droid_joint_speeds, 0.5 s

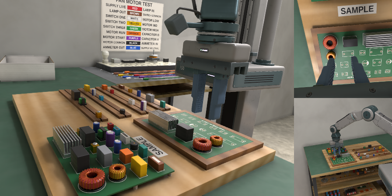R joints -48 55 -1 67 1 57 39, 501 478 90, 0 0 -100, 14 -99 0, 31. Torso joints 537. Camera 785 785 216, -45 -86 -26, -89 45 6

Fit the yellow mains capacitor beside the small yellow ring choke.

[0.33, -0.25, 0.01, 0.51, -0.01, -0.26, -0.32, 0.69, 0.000]
